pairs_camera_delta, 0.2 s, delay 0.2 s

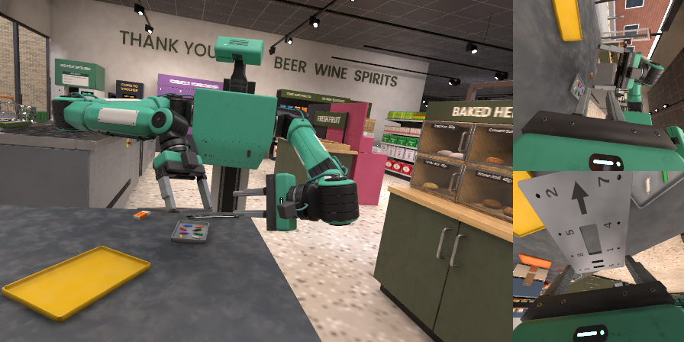R -149 76 665, 31 90 -29, 56 8 82, 99. L -36 70 638, -89 7 45, -1 -99 13, 30. Camera 343, 11 -98 -18

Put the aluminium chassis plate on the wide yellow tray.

R: position x=-61 y=+15 z=-48 rotation rx=+6.6 ry=+22.6 rz=+3.5 grip=-10 | L: position x=+42 y=-22 z=+25 rotation rx=+0.0 ry=+0.1 rz=+0.0 grip=+61
